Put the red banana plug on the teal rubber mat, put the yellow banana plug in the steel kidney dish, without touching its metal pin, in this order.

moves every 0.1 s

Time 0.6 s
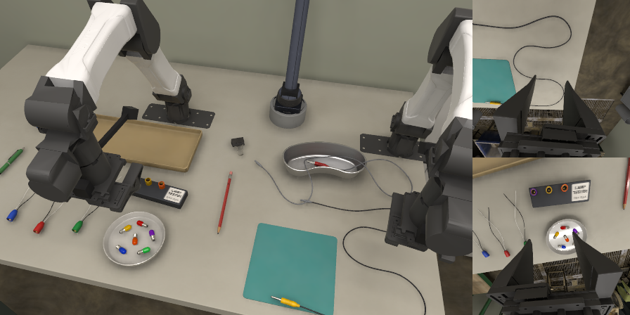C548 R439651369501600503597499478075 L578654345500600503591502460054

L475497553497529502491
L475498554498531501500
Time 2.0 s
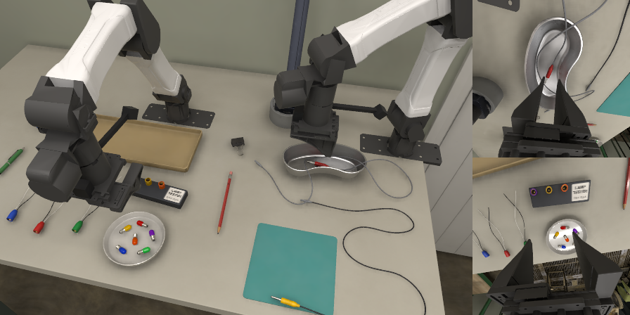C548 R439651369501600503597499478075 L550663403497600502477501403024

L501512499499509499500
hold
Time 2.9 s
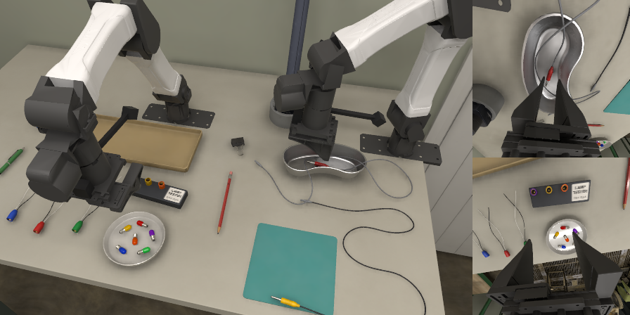C548 R439651369501600503597499478075 L549667403495600502469500405024

L495522503502507506500
L497520503503506506500
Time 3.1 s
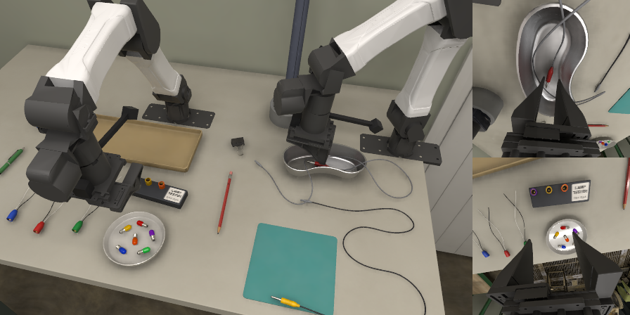C548 R439651369501600503597499478075 L548671403492600503465500406024

L498516502503505505500
L498510501502504504500
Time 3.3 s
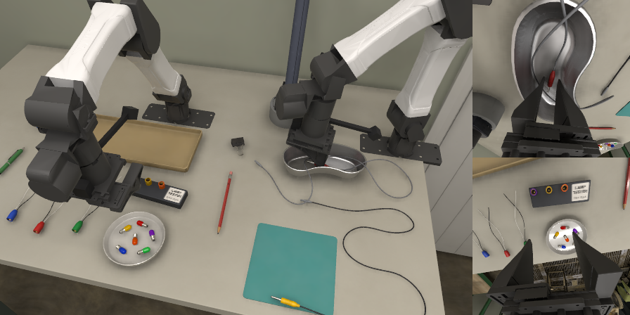C548 R439651369501600503597499478075 L547674404489599505462500407024

L499506499
L500504499501501502500
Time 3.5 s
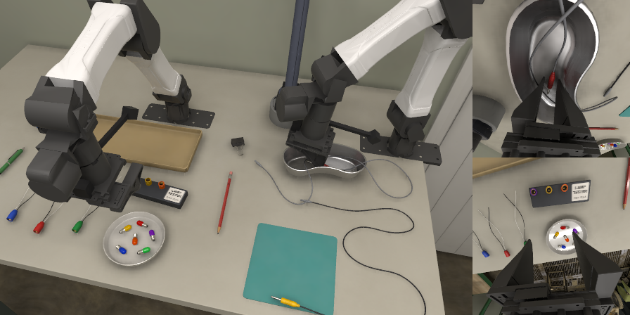C548 R439651369501600503597499478075 L547676404488599505461500408024

hold
hold
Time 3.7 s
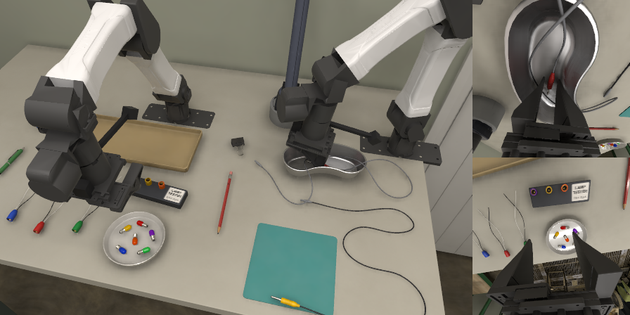C548 R439651369501600503597499478075 L547676404487599506461500408024

L499501500500500501476
L499500500
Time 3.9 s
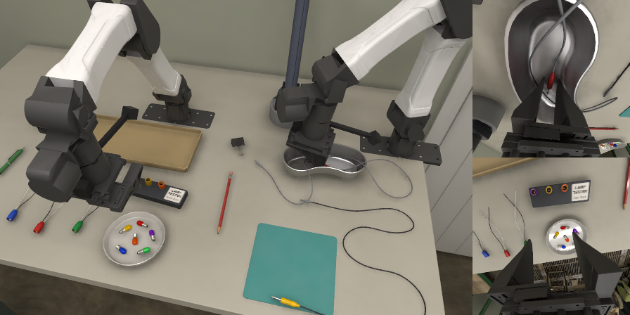C548 R439651369501600503597499478075 L547676403488599505461500408018

L499500501
L499499501
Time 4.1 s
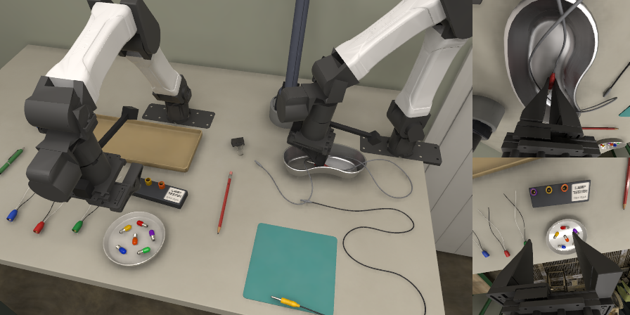C548 R439651369501600503597499478075 L547676403488599506461500408009

L499499500501500501500
L499497501
L499488501
L499477501
